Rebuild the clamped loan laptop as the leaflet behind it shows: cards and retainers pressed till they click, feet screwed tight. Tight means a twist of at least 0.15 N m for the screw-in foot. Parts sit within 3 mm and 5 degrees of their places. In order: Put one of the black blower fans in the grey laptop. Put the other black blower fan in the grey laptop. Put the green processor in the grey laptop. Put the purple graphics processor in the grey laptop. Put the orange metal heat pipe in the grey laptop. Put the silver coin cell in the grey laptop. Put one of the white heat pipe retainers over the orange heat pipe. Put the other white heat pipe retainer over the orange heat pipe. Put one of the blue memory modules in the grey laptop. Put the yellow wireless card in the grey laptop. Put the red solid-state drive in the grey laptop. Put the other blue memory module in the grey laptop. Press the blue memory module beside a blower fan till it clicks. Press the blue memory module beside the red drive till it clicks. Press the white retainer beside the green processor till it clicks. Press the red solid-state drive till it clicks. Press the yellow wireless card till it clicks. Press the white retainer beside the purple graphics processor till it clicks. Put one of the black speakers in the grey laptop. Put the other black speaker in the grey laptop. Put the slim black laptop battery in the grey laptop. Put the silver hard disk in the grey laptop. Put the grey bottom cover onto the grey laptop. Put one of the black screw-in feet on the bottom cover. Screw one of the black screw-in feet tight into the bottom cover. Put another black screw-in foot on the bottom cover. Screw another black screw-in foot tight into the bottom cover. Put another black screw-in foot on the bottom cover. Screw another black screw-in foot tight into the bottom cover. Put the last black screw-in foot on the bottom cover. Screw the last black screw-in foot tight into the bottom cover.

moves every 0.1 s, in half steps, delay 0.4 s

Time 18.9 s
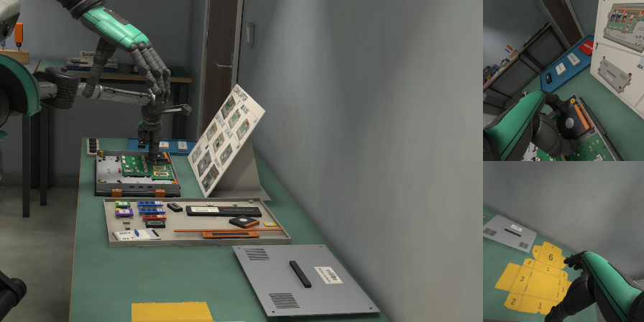C516 R458554522501600500600499493096t515488623i521606624m504606625r487607622l472604602e367528474 L443654789500600502517501401054t515492624i523424625m506424625r490457556l478459551e388590703

Lt500502500i500493500m500493500r500502502l500501501
Lt500498500r500501504l500501503
Lt500496500r500502507l501503504
Lt500496500l501501505
Lr500500504
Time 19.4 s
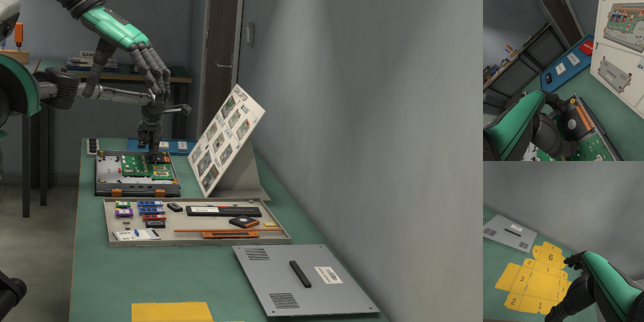C516 R458554522501600500600499493096t515488623i521606624m504606625r487607622l472604602e367528474 L443654789500600502517501401060t515496624i524420625m507421625r490457556l478459551e388591703

Lr500500502l500500503
L500500494r500500502
L501500490l500500502
Lr500501501
L501498498r500501501
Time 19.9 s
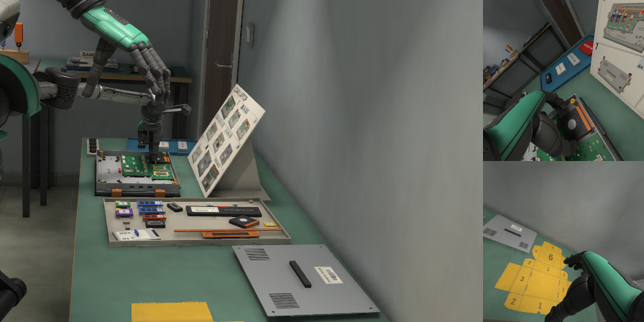C516 R458554522501600500600499493096t515488623i521606624m504606625r487607622l472604602e367528474 L443654789500600502517501401063t515493624i524415625m507415625r490459563l479461557e388591703

hold
hold
hold
hold
hold
L500496500
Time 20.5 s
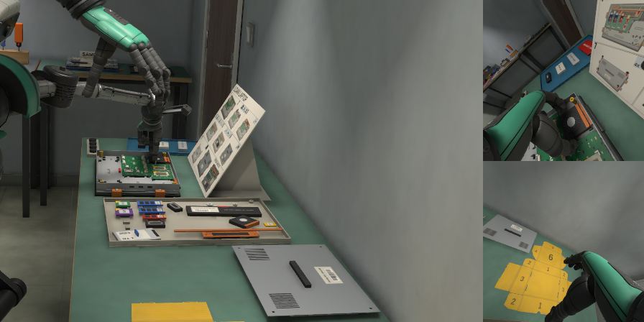C516 R458554522501600500600499493096t515488623i521606624m504606625r487607622l472604602e367528474 L443654787500600502517501401063t515493624i524415625m507415625r490460566l479461559e386590704

L500490500
L500484500
L499478498t500502500i500498500m500497500
L503472490500502500500
L508468477500504500500i500498500
L519476454500508500500
L528484429500512500500
L540492403498516501500
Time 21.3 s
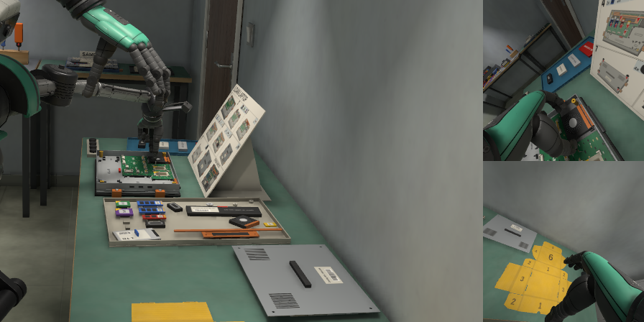C516 R458554522501600500600499493096t515488623i521606624m504606625r487607622l472604602e367528474 L443651787500600502517501401064t515493624i524414625m507414625r490460566l479461559e386588704

L547498386498518501500
L551500379500522500500
L553502378500524500500e487498501
L557502379498526501500e502510501
L565500379498528501500
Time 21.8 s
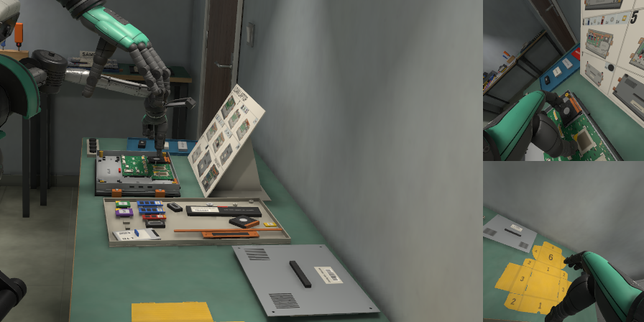C516 R458554522501600500600499493096t515488623i521606624m504606625r487607622l472604602e367528474 L449645772500600502508502400067t515494624i524412625m507412625r490460566l479461559e378580705

L568502384498530501500
L571500387498530499500
L575500390500528500500
L578500391500528500500
L582500394500528500500
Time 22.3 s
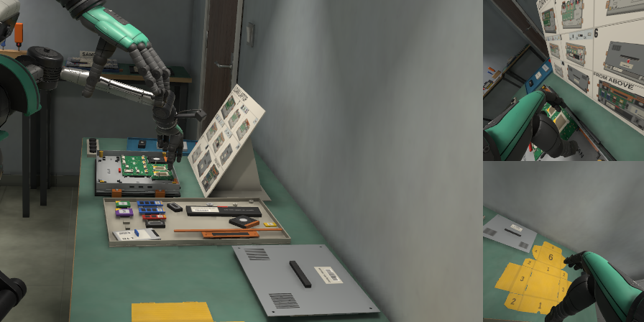C516 R458554522501600500600499493096t515488623i521606624m504606625r487607622l472604602e367528474 L464646740500600502486502401067t515494624i524412625m507412625r490460566l479461559e377579705

L585500399500528500500
L588500400500528500500
L588502400500526500500e578544460
L588502402499524498500
L584502407501520498500
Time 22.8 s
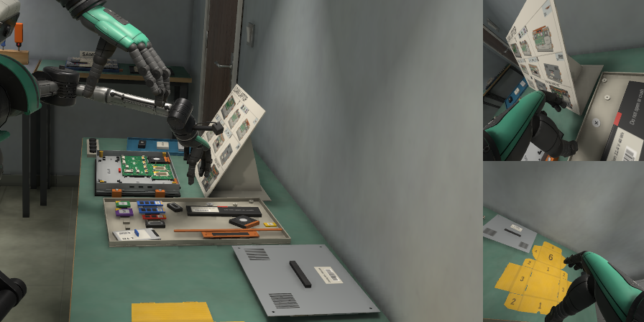C516 R458554522501600500600499493096t515488623i521606624m504606625r487607622l472604602e367528474 L484646711500600502461502408067t515494624i524412625m507412625r490460566l479461559e390591703

L572514421501516498500
L557526437501514498500
L536536462
L518536482500504500500
L504526495
